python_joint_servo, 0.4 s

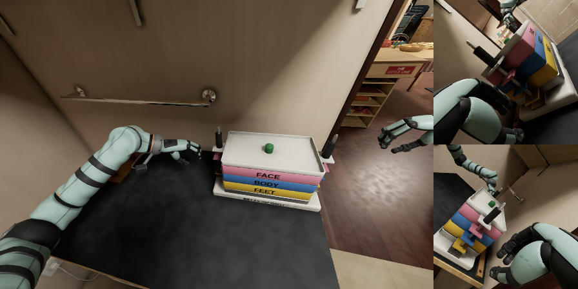R joints 73 64 -24 58 155 -109 -30, 623 -316 197, 5 34 -94, 21 91 35, 14, tips 13 26 105, 18 53 105, 3 53 105. L joints 43 57 -10 101 115 -70 -17, 579 216 106, 21 -34 -92, -44 81 -40, 31, tips 12 -17 105, 18 -61 105, 4 -61 105. Torso joints 132. Base. Head 14 24. Camera 233 22 486, 74 22 -64, 23 -97 -7
right.servo_j([1.278, 1.118, -0.417, 1.020, 2.711, -1.904, -0.517])
right.gripper.move(0.014)
right.move_thumb(0.013, 0.026, 0.105)
right.move_index(0.018, 0.053, 0.105)
right.move_middle(0.003, 0.053, 0.105)
left.servo_j([0.755, 1.003, -0.176, 1.760, 2.007, -1.215, -0.299])
left.gripper.move(0.031)
left.move_thumb(0.012, -0.017, 0.105)
left.move_index(0.018, -0.061, 0.105)
left.move_middle(0.004, -0.061, 0.105)
torso.move(0.132)
base.move(0.000, 0.000, 0.000)
head.move(0.242, 0.420)

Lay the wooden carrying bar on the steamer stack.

left.servo_j([0.741, 0.945, -0.157, 1.667, 2.044, -1.225, -0.447])
left.gripper.move(0.032)
left.move_middle(0.004, -0.062, 0.105)
head.move(0.240, 0.422)
